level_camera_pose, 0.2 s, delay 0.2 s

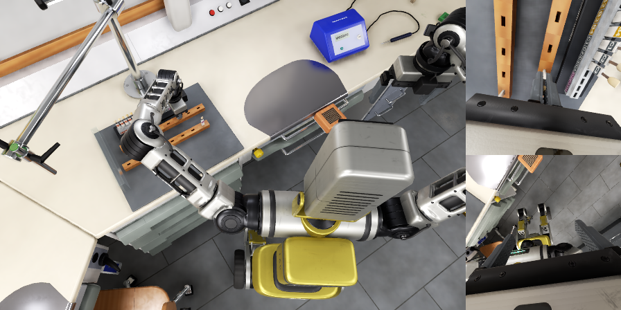R 398 606 416, 0 100 0, 100 0 -3, 110. L -207 982 600, 0 100 0, -52 0 85, 4. Base. Camera 1033, 0 92 40, 100 0 0
R600652354500600500600500497110 L448745400500600500448500585004 B500500500

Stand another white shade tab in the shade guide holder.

L448734400500600500447500585000
